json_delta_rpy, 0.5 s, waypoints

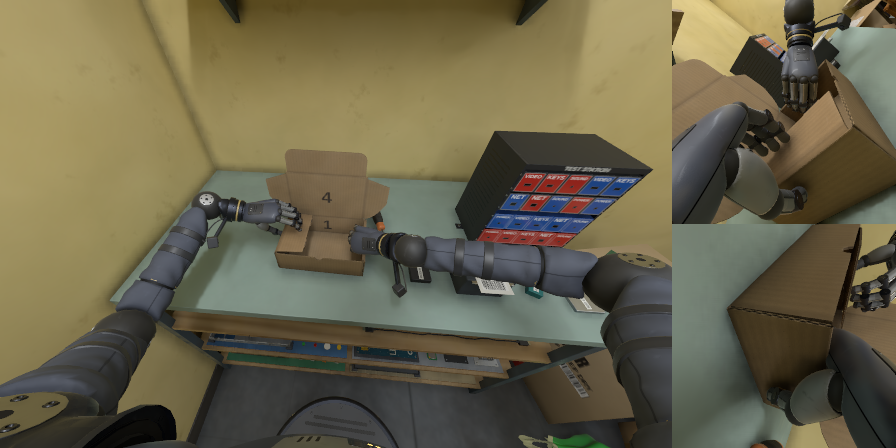R 584 -22 32, 76 -3 -65, -2 100 -7, 3, tips 19 38 124, 21 57 124, 4 56 124, -12 56 121, -28 55 110. L 565 203 78, 28 -48 -83, -1 86 -51, 52, tips 15 -13 124, 21 -81 125, 4 -79 125, -13 -80 122, -27 -82 110. Base. Head 7 46. Camera 129 10 571, 69 8 -72, 12 -99 0

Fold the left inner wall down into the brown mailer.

{"right": {"position": {"x": 0.7, "y": 0.1, "z": -3.4}, "rotation": {"roll": 0.2, "pitch": 0.4, "yaw": -0.2}, "grip": 0.00, "thumb": {"thumb_x": 4.6, "thumb_y": 37.9, "thumb_z": -22.1}, "index": {"index_x": -1.2, "index_y": -19.4, "index_z": -9.4}, "middle": {"middle_x": 1.1, "middle_y": -12.2, "middle_z": -6.1}, "ring": {"ring_x": 0.5, "ring_y": -2.3, "ring_z": -1.1}, "little": {"little_x": 0.1, "little_y": -0.1, "little_z": 0.0}}, "left": {"position": {"x": 7.9, "y": 0.0, "z": -20.8}, "rotation": {"roll": 12.8, "pitch": -0.3, "yaw": -1.2}, "grip": 0.47, "thumb": {"thumb_x": 0.2, "thumb_y": -4.9, "thumb_z": 0.0}, "index": {"index_x": -0.8, "index_y": 2.1, "index_z": 0.1}, "middle": {"middle_x": 0.0, "middle_y": 5.5, "middle_z": 0.0}, "ring": {"ring_x": 0.0, "ring_y": 5.5, "ring_z": 0.0}, "little": {"little_x": 0.0, "little_y": 5.5, "little_z": 0.0}}}
